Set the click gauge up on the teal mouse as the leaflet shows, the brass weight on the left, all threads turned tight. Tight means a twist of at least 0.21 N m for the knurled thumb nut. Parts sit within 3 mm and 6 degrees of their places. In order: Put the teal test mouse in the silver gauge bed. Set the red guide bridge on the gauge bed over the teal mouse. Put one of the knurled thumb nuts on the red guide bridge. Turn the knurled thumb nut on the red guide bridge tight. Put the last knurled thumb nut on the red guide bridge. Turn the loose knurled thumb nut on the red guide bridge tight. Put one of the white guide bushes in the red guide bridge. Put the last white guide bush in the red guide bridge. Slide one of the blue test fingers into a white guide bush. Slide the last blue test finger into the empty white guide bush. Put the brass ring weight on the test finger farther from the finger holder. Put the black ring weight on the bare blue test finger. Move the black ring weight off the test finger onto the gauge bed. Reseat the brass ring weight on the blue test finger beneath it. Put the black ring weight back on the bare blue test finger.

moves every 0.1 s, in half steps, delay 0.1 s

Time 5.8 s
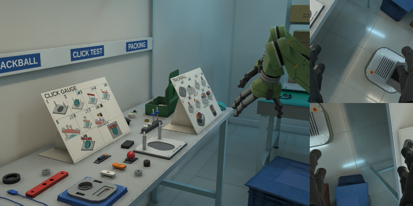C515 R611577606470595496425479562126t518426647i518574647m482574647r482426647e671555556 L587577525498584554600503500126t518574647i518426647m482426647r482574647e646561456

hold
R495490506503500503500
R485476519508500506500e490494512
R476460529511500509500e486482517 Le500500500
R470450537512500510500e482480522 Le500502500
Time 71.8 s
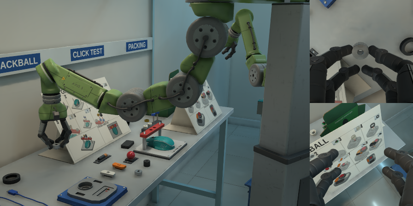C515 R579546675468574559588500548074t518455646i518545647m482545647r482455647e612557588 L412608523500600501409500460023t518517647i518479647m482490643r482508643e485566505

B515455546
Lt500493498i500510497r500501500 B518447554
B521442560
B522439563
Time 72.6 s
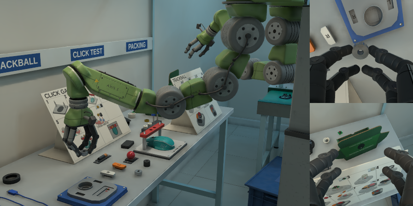C515 R547547706450574544566500575074t518455646i518545647m482545647r482455647e606556637 L442607506500600500428500431023t518518647i518479647m482490644r482509643e517566514

B516452549
Li500508497m500499500r500501500 B513461540
Lt500495498m500498500r500502500 B510471530
Li500507498 B506481520
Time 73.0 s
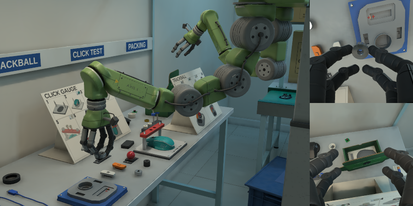C515 R531547716444574536555501583074t518455646i518545647m482545647r482455647e600556653 L455607503499600500438500422023t518518647i518479647m482489644r482510644e527566519

Lr500501500 B503492509
Lt500493497i500510497m500502499r500498499
Lt500492497i500511496m500504499r500496499
Li500512496
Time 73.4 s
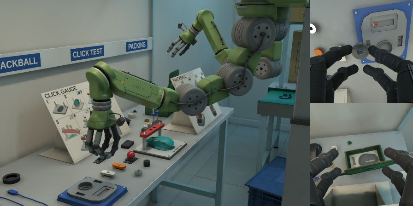C515 R528547716443574535553500585074t518455646i518545647m482545647r482455647e599557654 L457607501500600500440500420023t518518647i518478647m482488644r482511644e529566520

Lt500493498
hold
hold
hold
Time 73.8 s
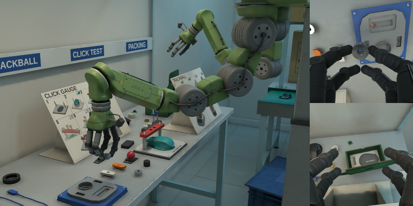C515 R528547716443574535553500585074t518455646i518545647m482545647r482455647e599557654 L457607501500600500440500420023t518518647i518479646m482491643r482507643e528566520

Lt500493498i500509498m500498501r500502501
Lt500494498
L504498501500498500500i500508498m500497501r500503501
L510496516500488500500t500495499m500497501r500503501
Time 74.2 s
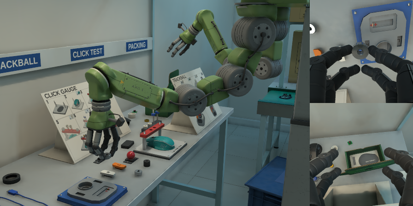C515 R528547716443574535553500585074t518455646i518545647m482545647r482455647e599557654 L457607501500600500440500420023t518517647i518479647m482490644r482508644e528566520

L519494534500474500500t500496499i500507498
L527492548500454500500m500498501
L535492558500438500500i500506498r500502500
L537492562500430500500m500498500
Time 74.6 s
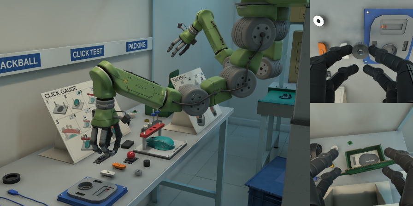C515 R528547716443574535553500585074t518455646i518545647m482545647r482455647e599557654 L460607507499600500457500410023t518518647i518479647m482488645r482511645e532567523

L536492560501426498500m500498500
L533492558501426498500m500499500
L532494555501426498500t500494498i500508498m500502500r500498500
L531494551501426498500t500493497i500510497m500504499r500497499
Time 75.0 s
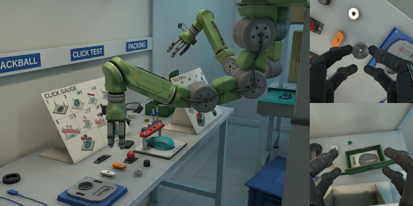C515 R528547716443574535553500585074t518455646i518545647m482545647r482455647e599557654 L467605520499600500509500400024t518518647i518478647m482486645r482512645e541565529

L529494550500426500500r500496499
L527494548500426500500m500502499r500498499
L527494548503426500500t500494498i500509497
L529494547503426500500
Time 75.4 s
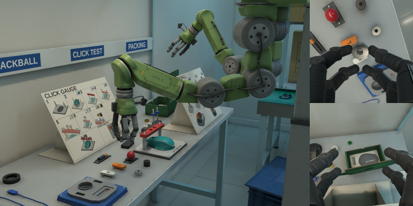C515 R528547716443574535553500585074t518455646i518545647m482545647r482455647e599557654 L474604533499600499566500425023t518517647i518478647m482489644r482509644e550561534

L527494546501426498500i500510497
L527494546500424500500e521490512
L527494546500426500500e518500512
L527494546502426501500e517504511
